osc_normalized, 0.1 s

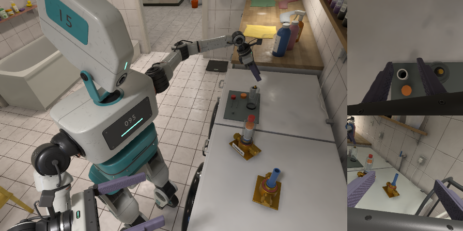R 381 -156 1226, 47 87 -17, 88 -44 20, 128. L 302 787 1004, 46 24 -85, 46 -89 0, 51. Base. Camera 602 -267 1702, -50 53 -69, 78 62 -10

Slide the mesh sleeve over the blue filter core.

[0.000, 0.000, 0.000, 0.000, 0.000, 0.000, -1.00, -0.011, 0.019, -0.115, -0.004, 0.002, 0.039, 0.20, 0.000, 0.000, 0.000]
